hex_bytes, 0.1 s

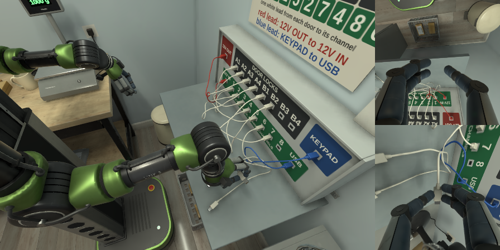R 136 536 240, 66 72 22, 60 -68 42, 11, tips 0 -14 145, 12 15 147, -12 13 147. L -272 492 636, 37 93 4, -10 0 100, 24, tips 0 21 146, 12 -20 146, -12 -20 146. Base. Camera 657, -4 76 64, 100 5 0

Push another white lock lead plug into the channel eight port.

80887486980D8945E8FFF80081A7F18007E77EF8007F37FA800800800800800800CEF800800800800800800800800800800800800
